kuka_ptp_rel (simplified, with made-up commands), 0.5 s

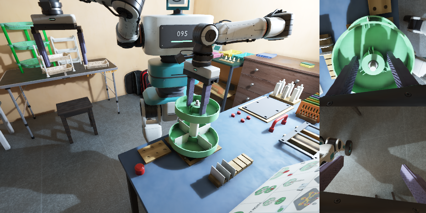R joints 114 -5 66 121 56 98 57, 183 -487 341, 0 0 -100, 0 -100 0, 128. L joints 100 12 -94 99 -80 87 15, 393 -12 196, 0 0 -100, -95 -32 0, 63. Torso joints 391. Base. Camera 898 -263 517, -84 18 -50, 21 98 0

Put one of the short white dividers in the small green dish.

L: PTP_REL {A1 4.22, A2 -0.11, A3 4.06, A4 -2.03, A5 4.78, A6 4.67, A7 -1.09}
